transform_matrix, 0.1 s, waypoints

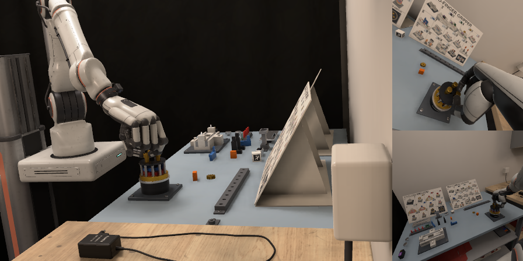R 456 -291 111, 6 -1 -100, 98 -19 6, 0, tips 25 51 154, 27 82 156, 9 62 99, -14 57 89, -30 56 80. Base. Camera 937 -1484 424, -26 95 -19, 96 25 -9
matrix: 0.186 0.981 0.056 0.456 0.983 -0.185 -0.008 -0.291 0.002 0.056 -0.998 0.111; gripper: 0.000; thumb: 0.025 0.051 0.154; index: 0.027 0.082 0.156; middle: 0.009 0.062 0.099; ring: -0.014 0.057 0.089; little: -0.030 0.056 0.080
base: 0.000 0.000 0.000

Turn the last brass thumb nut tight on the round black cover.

matrix: 0.212 0.976 0.055 0.456 0.977 -0.212 -0.009 -0.291 0.003 0.056 -0.998 0.111; thumb: 0.026 0.065 0.147; index: 0.029 0.068 0.148; middle: 0.009 0.062 0.092; ring: -0.015 0.059 0.082; little: -0.030 0.058 0.076
base: 0.000 0.000 0.001
